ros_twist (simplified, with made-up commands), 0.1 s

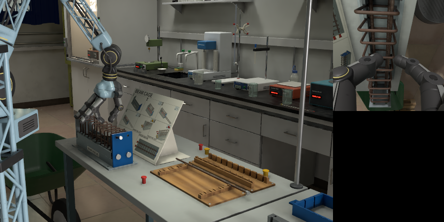R 452 -291 189, 10 14 -98, -68 73 4, 18, tips 0 -21 175, 30 124 157, 0 19 178, -30 122 159. Base. Camera -1213 -828 621, 96 16 -23, 16 -99 0

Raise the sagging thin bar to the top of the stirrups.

twist: {linear: {x: 0.137, y: 0.164, z: -0.009}, angular: {x: -0.11, y: 0.02, z: 0.04}}
gripper: {position: 0.017}
thumb: {thumb_x: 0.000, thumb_y: 0.000, thumb_z: 0.000}
index: {index_x: 0.000, index_y: 0.000, index_z: 0.000}
middle: {middle_x: 0.000, middle_y: 0.000, middle_z: 0.000}
ring: {ring_x: 0.000, ring_y: 0.000, ring_z: 0.000}
cmd_vel: {linear: {x: 0.000, y: 0.000}, angular: {z: 0.00}}
